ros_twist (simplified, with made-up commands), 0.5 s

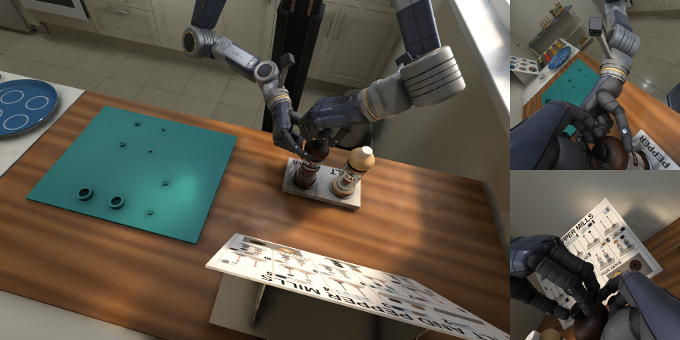R 502 122 1003, 34 92 -21, 94 -35 0, 34, tips 15 14 124, 15 80 125, 6 45 62, -10 43 55, -22 42 51. L 504 128 1037, 0 0 -100, 19 98 0, 34, tips 15 -22 124, 24 -71 125, 6 -71 125, -10 -40 66, -21 -39 58. Base. Camera 928 48 1463, -57 -8 -82, -24 97 7

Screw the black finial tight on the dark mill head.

right_twist: {linear: {x: -0.001, y: -0.005, z: 0.002}, angular: {x: 0.00, y: 0.00, z: 0.00}}
right_gripper: {position: 0.050}
right_thumb: {thumb_x: 0.000, thumb_y: -0.044, thumb_z: 0.002}
right_index: {index_x: -0.002, index_y: 0.042, index_z: 0.002}
right_middle: {middle_x: 0.000, middle_y: 0.000, middle_z: 0.008}
right_ring: {ring_x: 0.000, ring_y: -0.003, ring_z: 0.009}
right_little: {little_x: 0.000, little_y: -0.004, little_z: 0.004}
left_twist: {linear: {x: -0.014, y: 0.026, z: 0.095}, angular: {x: 0.00, y: 0.01, z: 0.03}}
left_gripper: {position: 0.034}
left_thumb: {thumb_x: 0.000, thumb_y: 0.000, thumb_z: 0.000}
left_index: {index_x: 0.000, index_y: 0.000, index_z: 0.000}
left_middle: {middle_x: 0.000, middle_y: 0.000, middle_z: 0.000}
left_ring: {ring_x: 0.000, ring_y: 0.000, ring_z: 0.000}
left_little: {little_x: -0.001, little_y: 0.000, little_z: 0.002}
cmd_vel: {linear: {x: 0.000, y: 0.000}, angular: {z: 0.000}}
